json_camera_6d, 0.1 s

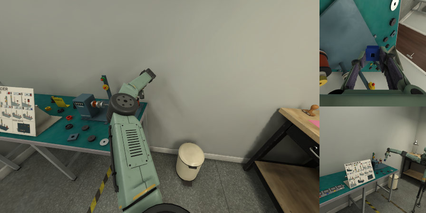R -242 -32 734, -71 65 27, -43 -10 -90, 35. Base. Camera 553, 0 -81 -58
{"arm": {"position": [-0.242, -0.032, 0.734], "rotation": [0.560, 0.750, -0.353, -0.430, -0.102, -0.897], "gripper": 0.035}, "base": [0.000, 0.000, 0.000]}

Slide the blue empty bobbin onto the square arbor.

{"arm": {"position": [-0.248, -0.027, 0.740], "rotation": [0.448, 0.784, -0.429, -0.409, -0.247, -0.878], "gripper": 0.030}, "base": [0.000, 0.000, 0.000]}
